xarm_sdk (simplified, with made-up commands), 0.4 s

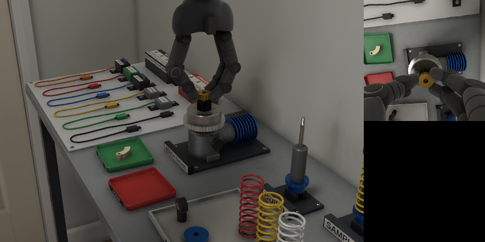R 569 280 144, 1 0 -100, 99 16 1, 17, tips 0 -21 177, 15 19 178, -15 18 178. Camera 421 -615 529, 11 89 -45, 99 -12 -1
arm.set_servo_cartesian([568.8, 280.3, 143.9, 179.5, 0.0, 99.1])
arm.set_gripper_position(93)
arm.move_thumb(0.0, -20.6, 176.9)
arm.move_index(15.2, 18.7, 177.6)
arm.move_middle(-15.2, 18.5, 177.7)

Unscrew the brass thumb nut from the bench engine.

arm.set_servo_cartesian([569.5, 282.0, 144.1, 179.5, -0.5, 85.1])
arm.set_gripper_position(158)
arm.move_thumb(0.0, -27.3, 176.1)
arm.move_index(15.2, 24.8, 177.6)
arm.move_middle(-15.2, 25.6, 177.7)
